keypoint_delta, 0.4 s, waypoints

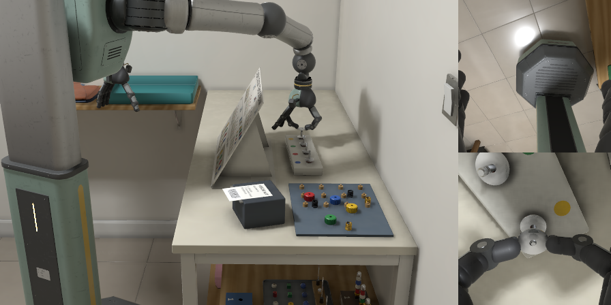R 243 656 1857, 0 100 0, -90 0 44, 21, tips 0 -22 129, 23 90 139, 0 17 130, -23 83 143. L -408 609 2006, 0 100 0, 90 0 -44, 126, tips 0 76 145, 23 -74 147, 0 -74 147, -23 -74 147. Base. Camera 721, 0 37 93, 100 1 0

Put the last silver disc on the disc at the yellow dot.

R500518500486500507513500494t500503499i500501500m500495498r500501500 L500500500 B500500500
